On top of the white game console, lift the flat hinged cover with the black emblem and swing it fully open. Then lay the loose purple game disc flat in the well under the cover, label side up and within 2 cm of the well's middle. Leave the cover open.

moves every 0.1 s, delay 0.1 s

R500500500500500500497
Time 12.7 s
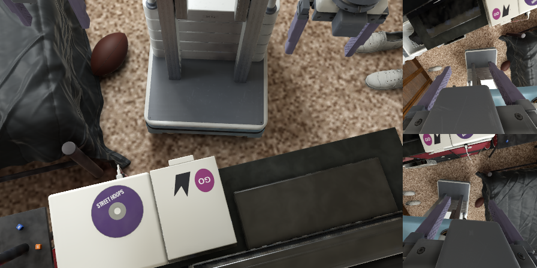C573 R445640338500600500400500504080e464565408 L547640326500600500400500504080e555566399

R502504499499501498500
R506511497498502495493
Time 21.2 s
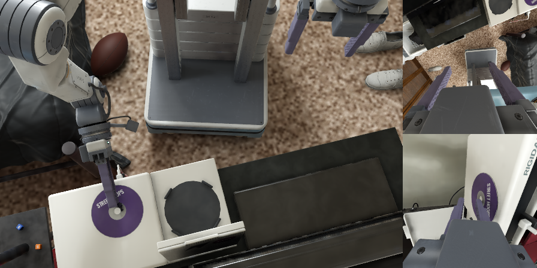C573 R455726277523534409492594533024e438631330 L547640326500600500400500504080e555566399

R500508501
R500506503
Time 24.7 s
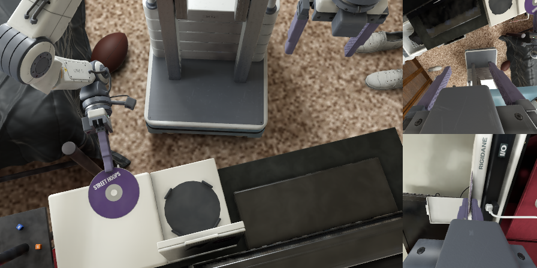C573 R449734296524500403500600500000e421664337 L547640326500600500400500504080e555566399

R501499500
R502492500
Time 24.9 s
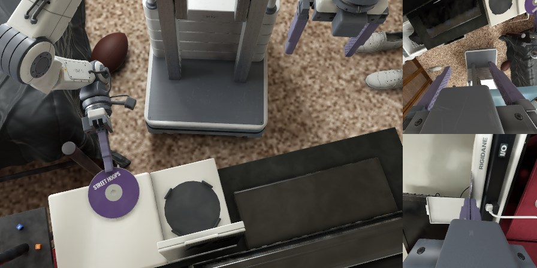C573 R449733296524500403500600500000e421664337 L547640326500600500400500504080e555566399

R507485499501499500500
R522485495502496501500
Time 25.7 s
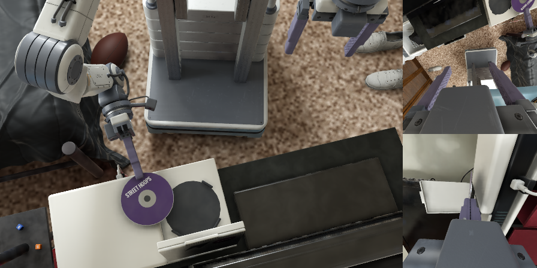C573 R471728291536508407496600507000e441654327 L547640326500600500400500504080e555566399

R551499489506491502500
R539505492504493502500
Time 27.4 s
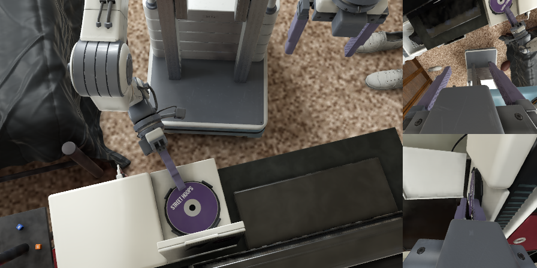C573 R492734287548518414491598516013e461652324 L547640326500600500400500504080e555566399

R500501500512500506500
R500501500516500508500
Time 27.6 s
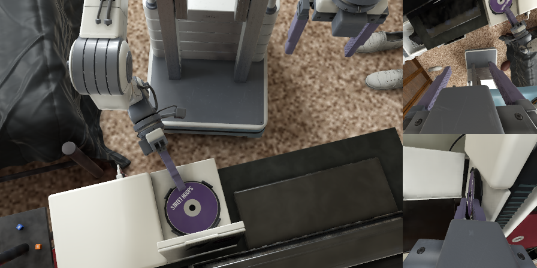C573 R492734287547525415488597522013e462647324 L547640326500600500400500504080e555566399

R500502500518500510500
R500502501518500510500
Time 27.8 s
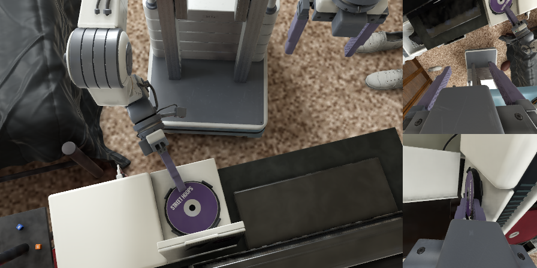C573 R492734287546534418484594530013e462643324 L547640326500600500400500504080e555566399

R499502502519500510500
R498501503518500510500
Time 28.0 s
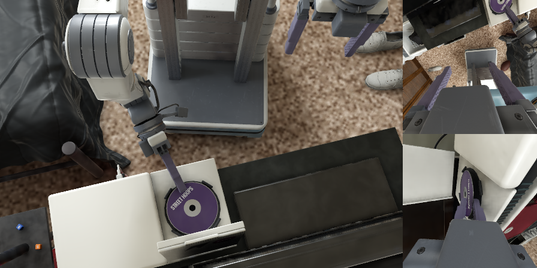C573 R492735287543546422478589540013e464635325 L547640326500600500400500504080e555566399

R498501504517500509500
R497500505514500508500
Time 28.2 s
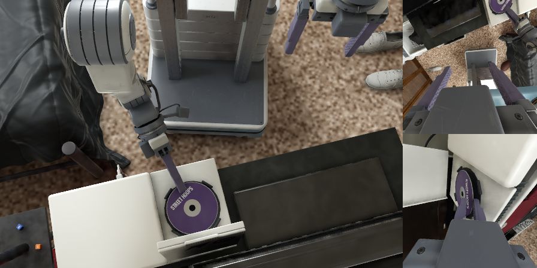C573 R492735287540557428473582549013e466627327 L547640326500600500400500504080e555566399

R496500506510500506500
R496500509507500504500
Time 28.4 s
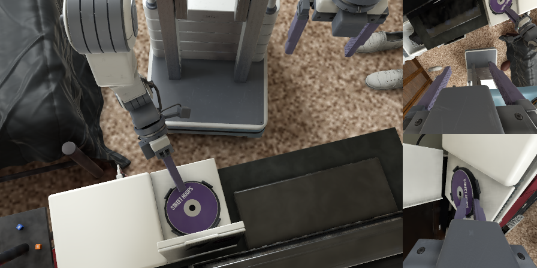C573 R491735288537564433469577556013e467622328 L547640326500600500400500504080e555566399

R495499511505500502500
R494491513503500501500
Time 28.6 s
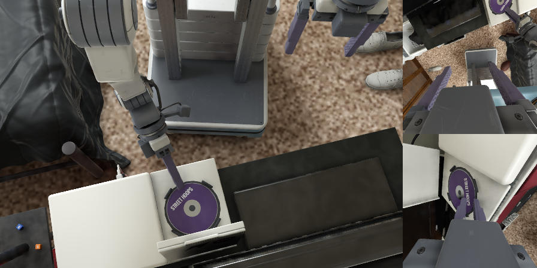C573 R490735290536568436467574559013e468619329 L547640326500600500400500504080e555566399

R493478512502500501500
R493466512501500501520
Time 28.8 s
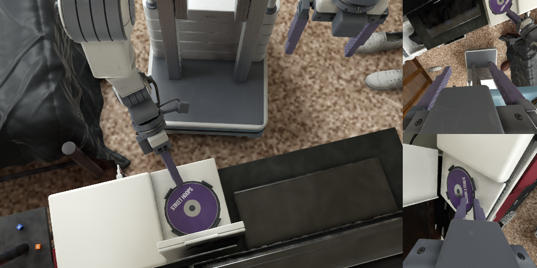C573 R489733292535569437467572561013e467617330 L547640326500600500400500504080e555566399

R493457511
R494455512500500500540
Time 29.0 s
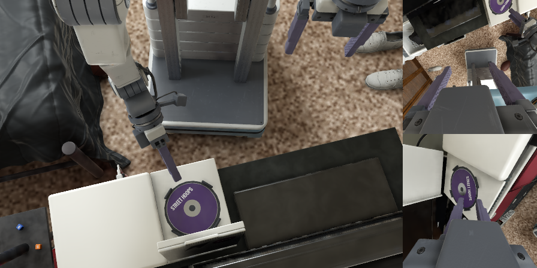C573 R488727294535570437466572561033e466611333 L547640326500600500400500504080e555566399

R495454511500500500533
R496460509500500500517
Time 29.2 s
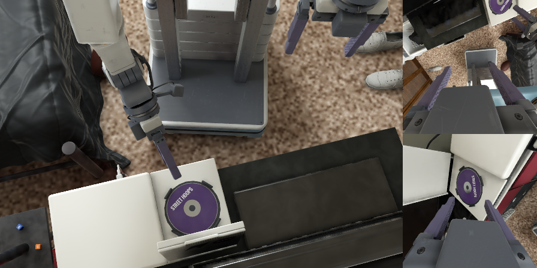C573 R487718296535570437466572561066e465603338 L547640326500600500400500504080e555566399

R497469506
R498481503
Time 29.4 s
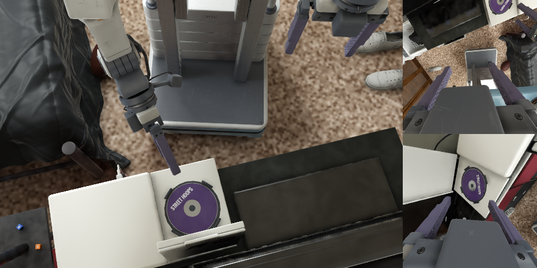C573 R486711298535570437466572561080e464595343 L547640326500600500400500504080e555566399

R499491501
hold
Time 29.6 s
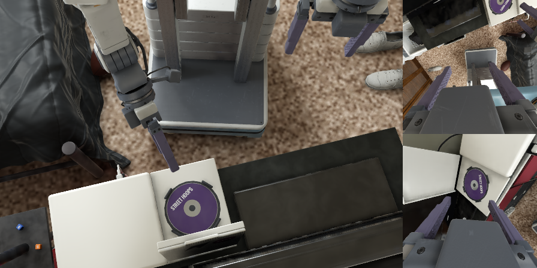C573 R486708298535570437466572561080e464591347 L547640326500600500400500504080e555566399

hold
hold
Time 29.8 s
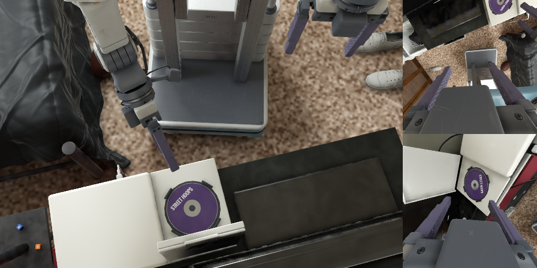C573 R486708299535570437466572561080e464591347 L547640326500600500400500504080e555566399

hold
hold
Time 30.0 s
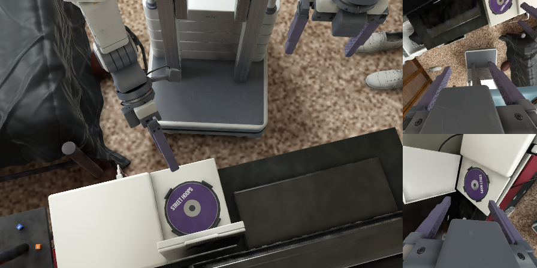C573 R486708299535570437466572561080e464591347 L547640326500600500400500504080e555566399

hold
hold
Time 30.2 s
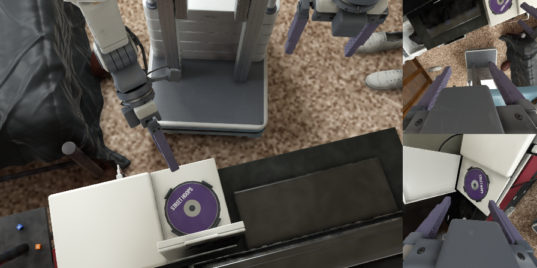C573 R486708298535570437466572561080e464591347 L547640326500600500400500504080e555566399

hold
hold
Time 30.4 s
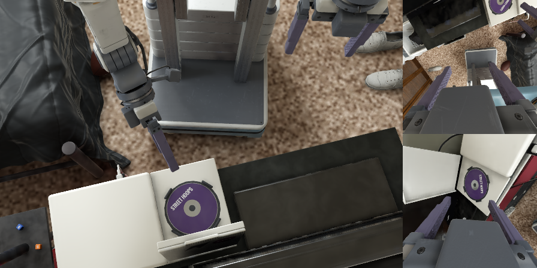C573 R486708298535570437466572561080e464591347 L547640326500600500400500504080e555566399

done
